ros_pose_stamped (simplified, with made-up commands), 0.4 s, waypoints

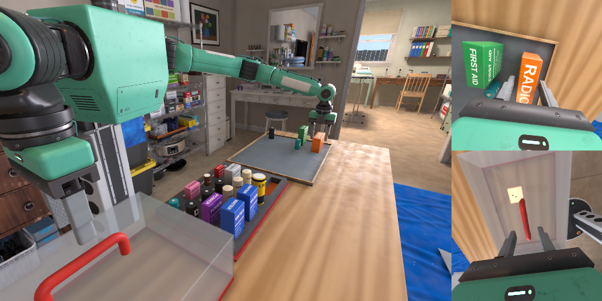R 365 -460 409, 0 1 -100, -97 25 0, 46. L 744 451 258, 0 1 -100, 97 -26 -1, 52. Camera 627 -613 608, -29 88 -39, 95 31 -1
right_pose: {position: {x: 0.3645, y: -0.4604, z: 0.4090}, orientation: {x: -0.613, y: 0.790, z: 0.001, w: 0.003}}
right_gripper: {position: 0.0460}
left_pose: {position: {x: 0.7444, y: 0.4508, z: 0.2582}, orientation: {x: -0.793, y: -0.610, z: -0.001, w: 0.004}}
left_gripper: {position: 0.0522}

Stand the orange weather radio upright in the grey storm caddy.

right_pose: {position: {x: 0.3644, y: -0.4611, z: 0.4087}, orientation: {x: -0.613, y: 0.790, z: 0.001, w: 0.003}}
right_gripper: {position: 0.0464}
left_pose: {position: {x: 0.7437, y: 0.4506, z: 0.2502}, orientation: {x: -0.792, y: -0.610, z: 0.000, w: 0.003}}
